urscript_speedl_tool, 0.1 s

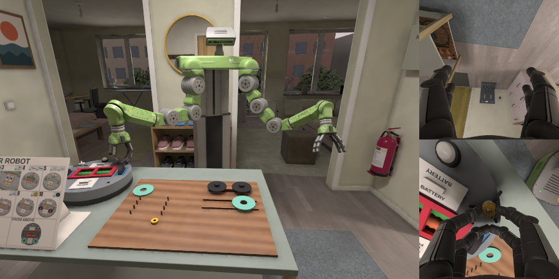R -443 412 948, 0 100 0, 73 0 68, 18, tips 19 -17 146, 18 17 146, -18 6 141, -18 -5 142. L 671 432 1084, 1 90 -44, 100 0 3, 126, tips 18 74 147, 18 -74 147, -18 -74 147, -18 74 147. Base. Camera 506, 0 31 95, 100 1 0

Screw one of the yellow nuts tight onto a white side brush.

speedl(in_tool([-0.002, -0.005, 0.000, 0.00, -0.02, 0.19]), a=5) # right
rq_move(248) # right
set_thumb([0.000, 0.000, 0.000]) # right
set_index([0.000, 0.000, 0.000]) # right
set_middle([0.000, 0.000, 0.000]) # right
set_ring([0.000, 0.000, 0.000]) # right
speedl(in_tool([0.000, 0.000, 0.000, 0.00, 0.00, 0.00]), a=5) # left
rq_move(0) # left
set_thumb([0.000, 0.000, 0.000]) # left
set_index([0.000, 0.000, 0.000]) # left
set_middle([0.000, 0.000, 0.000]) # left
set_ring([0.000, 0.000, 0.000]) # left
set_base([0.000, 0.000, 0.00])
